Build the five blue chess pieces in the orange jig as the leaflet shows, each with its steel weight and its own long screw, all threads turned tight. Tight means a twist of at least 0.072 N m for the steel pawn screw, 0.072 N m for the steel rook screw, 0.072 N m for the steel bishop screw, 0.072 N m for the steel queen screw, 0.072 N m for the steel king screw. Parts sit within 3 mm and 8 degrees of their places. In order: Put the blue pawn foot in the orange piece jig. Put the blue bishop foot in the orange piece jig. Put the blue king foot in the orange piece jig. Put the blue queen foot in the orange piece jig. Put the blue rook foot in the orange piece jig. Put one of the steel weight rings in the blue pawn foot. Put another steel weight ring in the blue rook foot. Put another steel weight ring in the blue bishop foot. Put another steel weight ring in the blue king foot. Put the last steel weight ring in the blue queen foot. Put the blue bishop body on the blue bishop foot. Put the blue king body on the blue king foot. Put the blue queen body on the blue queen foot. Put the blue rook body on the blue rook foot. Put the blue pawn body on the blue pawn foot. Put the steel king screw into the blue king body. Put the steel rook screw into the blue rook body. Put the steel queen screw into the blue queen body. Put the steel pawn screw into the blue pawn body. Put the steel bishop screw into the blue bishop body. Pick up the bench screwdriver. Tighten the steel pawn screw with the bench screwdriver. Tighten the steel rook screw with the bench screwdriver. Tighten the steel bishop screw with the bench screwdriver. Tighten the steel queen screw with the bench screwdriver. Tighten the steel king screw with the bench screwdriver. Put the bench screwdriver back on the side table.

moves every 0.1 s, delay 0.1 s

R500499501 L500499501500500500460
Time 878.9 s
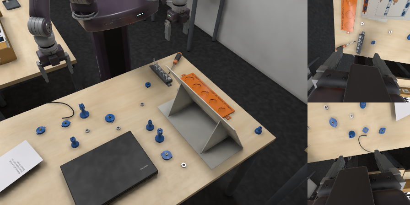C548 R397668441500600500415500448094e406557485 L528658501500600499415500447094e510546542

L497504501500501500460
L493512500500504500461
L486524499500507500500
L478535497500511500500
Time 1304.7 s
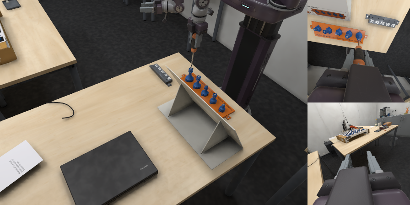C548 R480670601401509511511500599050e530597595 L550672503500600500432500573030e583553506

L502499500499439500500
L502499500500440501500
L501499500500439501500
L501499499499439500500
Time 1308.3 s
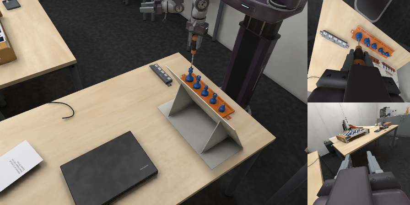C548 R480670601401509511511500599050e530597595 L551674503500600500570500429031e583554506

L501492499500470500500
L502496500500450500500
L501499500500441500500
L501499500499440500500
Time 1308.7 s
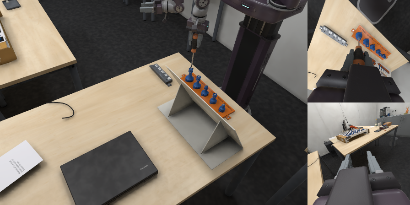C548 R480670601401509511511500599050e530597595 L551672503500600500595500469030e583553505

L501499500499440500500
L501499500500439500500
L501499500500440500500
L502499500500439500500
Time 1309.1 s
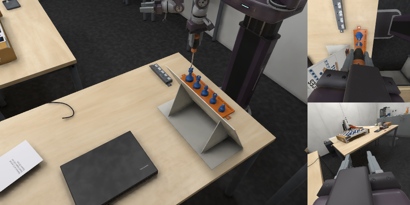C548 R480670601401509511511500599050e530597595 L550672503500600500584500554030e583553505

L502499500500439500500
L501499500500439500500
L501499500499440500500
L501499500499440500500
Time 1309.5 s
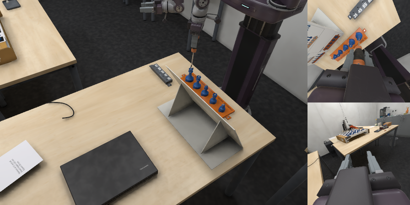C548 R480670601401509511511500599050e530597595 L550672503500600500513500599030e583553506

L501499500500439501500
L501499500500439501500
L502499500500439500500
L501499500500439500500
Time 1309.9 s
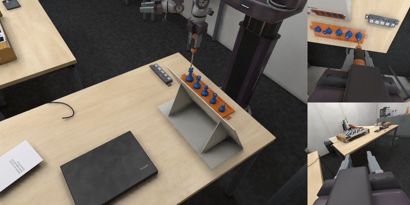C548 R480670601401509511511500599050e530597595 L550672503500600500432500573030e583553506

L501499500499439500500
L501499500499440501500
L502499500499440501500
L502499500500440501500
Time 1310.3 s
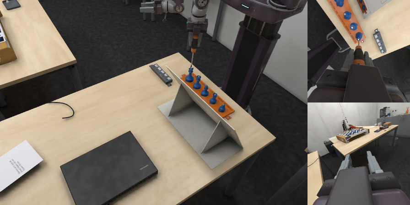C548 R480670601401509511511500599050e530597595 L550672503500600500400500494030e583553506

L501499500500439500500
L501499500500443500500
L501499500500464500500
hold
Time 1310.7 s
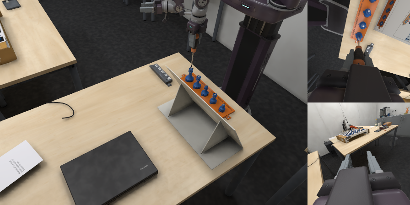C548 R480670601401509511511500599050e530597595 L550672503500600500436500423030e583553506

hold
hold
L502500498
L503501498
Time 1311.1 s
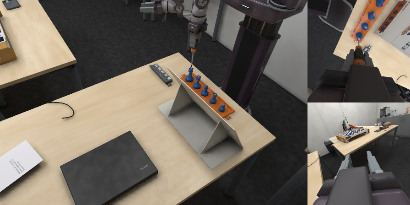C548 R480670601401509511511500599050e530597595 L550672503500600500440500420031e583553506

hold
L502499499
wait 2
L501503500
L501506500500503500500
